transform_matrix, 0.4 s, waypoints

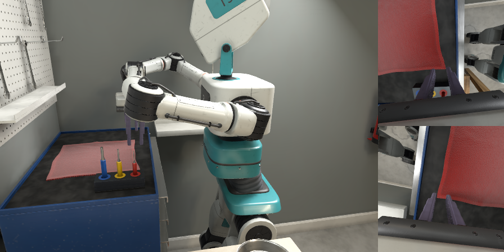R 449 -250 75, 2 0 -100, 99 16 2, 28. L 406 15 112, 6 1 -100, -98 -16 -6, 32. Base. Camera 295 942 477, -9 -94 -32, -100 9 1
right matrix: -0.163 0.986 0.023 0.449 0.987 0.163 -0.001 -0.250 -0.005 0.023 -1.000 0.075; gripper: 0.028
left matrix: 0.164 -0.985 0.056 0.406 -0.986 -0.164 0.009 0.015 0.000 -0.057 -0.998 0.112; gripper: 0.032
base: 0.000 0.000 0.000

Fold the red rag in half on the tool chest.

right matrix: -0.163 0.987 0.002 0.448 0.987 0.163 0.001 -0.250 0.001 0.002 -1.000 0.047
left matrix: 0.164 -0.987 0.000 0.405 -0.987 -0.164 0.002 0.016 -0.002 0.000 -1.000 0.047; gripper: 0.028
